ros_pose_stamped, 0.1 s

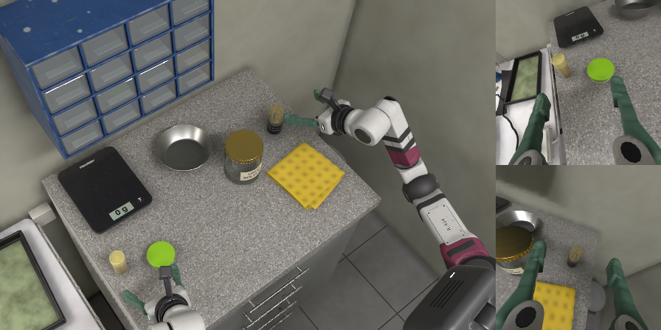R 665 -212 190, 88 11 -47, 12 -99 0, 100. L 533 330 93, 79 -7 -62, -9 -100 0, 100. Camera 104 469 1268, 40 -36 -84, -61 -79 5
right_pose: {position: {x: 0.6646, y: -0.2117, z: 0.1901}, orientation: {x: -0.856, y: -0.053, z: -0.514, w: 0.032}}
right_gripper: {position: 0.1000}
left_pose: {position: {x: 0.5329, y: 0.3301, z: 0.0932}, orientation: {x: 0.898, y: -0.038, z: 0.438, w: 0.019}}
left_gripper: {position: 0.1000}

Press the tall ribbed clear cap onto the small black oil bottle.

finished: true
